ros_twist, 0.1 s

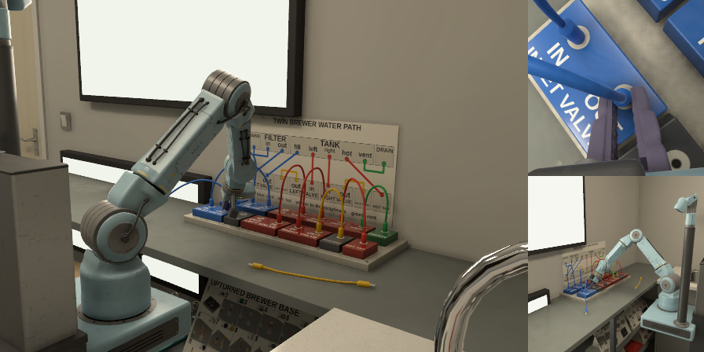R 615 161 65, 32 55 -77, 86 -50 0, 12. Base. Camera -575 -856 474, 79 58 -19, 59 -81 2

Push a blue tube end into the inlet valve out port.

twist: {linear: {x: 0.000, y: 0.000, z: 0.000}, angular: {x: 0.00, y: 0.00, z: 0.00}}
gripper: {position: 0.030}
cmd_vel: {linear: {x: 0.000, y: 0.000}, angular: {z: 0.00}}
